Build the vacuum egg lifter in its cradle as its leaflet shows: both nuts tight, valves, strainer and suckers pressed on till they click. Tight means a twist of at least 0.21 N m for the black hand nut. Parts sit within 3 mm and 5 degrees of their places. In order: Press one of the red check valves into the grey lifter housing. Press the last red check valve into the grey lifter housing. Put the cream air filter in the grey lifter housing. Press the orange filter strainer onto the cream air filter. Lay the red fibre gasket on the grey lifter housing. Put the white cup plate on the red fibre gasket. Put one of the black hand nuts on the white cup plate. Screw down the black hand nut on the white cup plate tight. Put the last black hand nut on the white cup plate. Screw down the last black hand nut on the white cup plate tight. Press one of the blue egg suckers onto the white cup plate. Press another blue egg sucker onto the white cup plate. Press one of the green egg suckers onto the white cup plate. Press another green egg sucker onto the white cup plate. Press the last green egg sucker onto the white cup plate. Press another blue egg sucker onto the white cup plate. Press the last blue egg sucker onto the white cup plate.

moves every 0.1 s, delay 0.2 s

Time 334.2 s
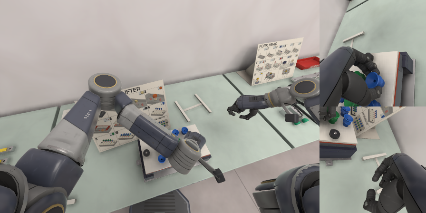C552 R589619330500600501409499541008t517530607i518563608m507543574r490540566l479539559e624578246 L537634295500600503437502422020t514472624i524438625m506437625r490457556l478459551e456567317 E500552

Lt501485496i499505499m500507498
Lt501488497i499504499m500505498
Lt500496499i500502499m500502499
Lt500501500i500500499m500500499
Lt500502500i500498500m500498500
Lt500503500i500497500m500497500
L499499499t500503500i500496500m500496500
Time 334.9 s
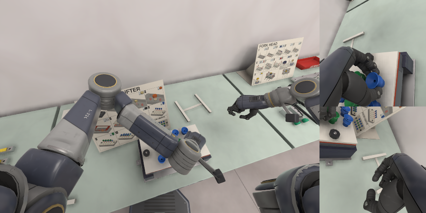C552 R589619330500600501409499541008t517530607i518563608m507543574r490540566l479539559e624578246 L537634295500600503437502422024t514475624i524436625m506436625r490457556l478459551e456567317 E500552

Lt501507500i500491500m500492500r500500503l500500503
Lt501504500m500493500r500501504l500501503
Lr500502507l501502506
Lr500501504
L498497499r500499503l500500503
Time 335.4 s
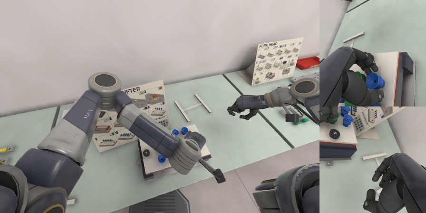C552 R589619330500600501409499541008t517530607i518563608m507543574r490540566l479539559e624578246 L537634295500600503437502422039t515480624i524427625m506427625r490459560l478460555e456566317 E500552

L496487500r500500502l500500502
L491477501l500500502
L477474505500502500500r500501502e471482504
L462474509500505501500e452477503
L454475510500507500500e439476497
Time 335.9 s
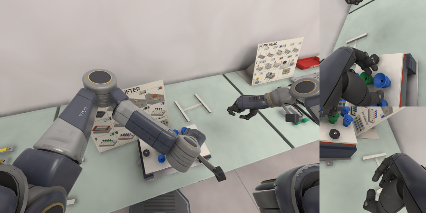C552 R589619330500600501409499541008t517530607i518563608m507543574r490540566l479539559e624578246 L534627296500600503437502423039t515481624i524426625m506426625r490459564l479461559e454564317 E500552

L452477510499508500500r500500501e430477490
L452477511499509500500e426477480
L453478511499509501500e426478471
L453478511499509501500e429478460
L452479511499509500500e432478448
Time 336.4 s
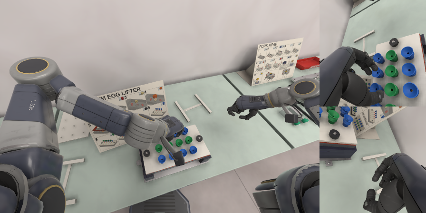C552 R589620330500600501409499541008t517530607i518563608m507543574r490540566l479539559e625578246 L507613303500600502425501434039t515481624i524426625m506426625r490459566l479461559e413550309 E500552

L452480512500509500500e438492443
L451481512500509500500e446509440
L450482512499509500500e457512440
L450483512499509500500e467514443
L450483512499509501500
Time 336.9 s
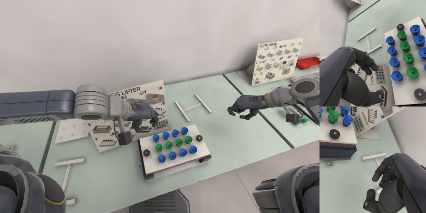C552 R590619330500600501409499541008t517530607i518563608m507543574r490540566l479539559e625578246 L484603308500600502416501446039t515481624i524426625m506426625r490459566l479461559e386546285 E500552

L451484512499508501500
L451485512499506500500
L450487512e493511469
L449488512
L449489512
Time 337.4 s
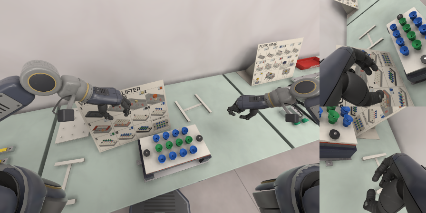C552 R590619330500600501409499541008t517530607i518563608m507543574r490540566l479539559e625578246 L457594315501600501410501457039t515481624i524426625m506426625r490459566l479461559e374556259 E500552

L449490512e498505485
L449491512e499501489
L449492512e500500495
L450494512e500501499
L455497511e500500501
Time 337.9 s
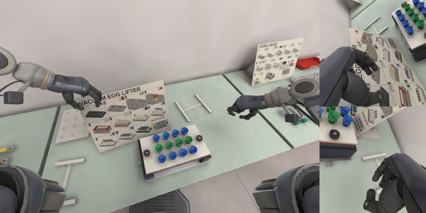C552 R590620330500600501409500541008t517530607i518563608m507543574r490540566l479539559e625578246 L429589322501600500410501457039t515481624i524426625m506426625r490459566l479461559e373560247 E500552

L462497509e500499502
L478498504
hold
hold
hold
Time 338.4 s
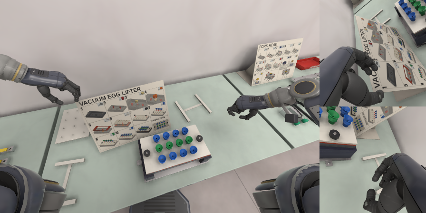C552 R590620330500600501409500541008t517530607i518563608m507543574r490540566l479539559e625578246 L411588327500600500410500457039t515481624i524426625m506426625r490459566l479461559e373560247 E500552

hold
L500500500
hold
hold
L500500499
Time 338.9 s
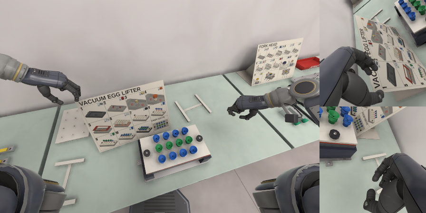C552 R590620330500600501409500541008t517530607i518563608m507543574r490540566l479539559e625578246 L411588327500600500410500457039t515481624i524426625m506426625r490459566l479461559e373560247 E500552

hold
hold
hold
hold
hold
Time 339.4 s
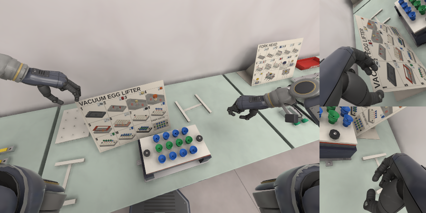C552 R590620330500600501409500541008t517530607i518563608m507543574r490540566l479539559e625578246 L411588327500600500410500457039t515481624i524426625m506426625r490459566l479461559e373560247 E500552

hold
hold
hold
hold
hold
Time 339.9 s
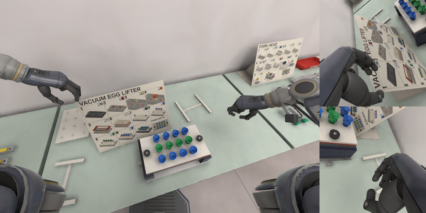C552 R590620330500600501409500541008t517530607i518563608m507543574r490540566l479539559e625578246 L411588327500600500410500457039t515481624i524426625m506426625r490459566l479461559e373560247 E500552

done
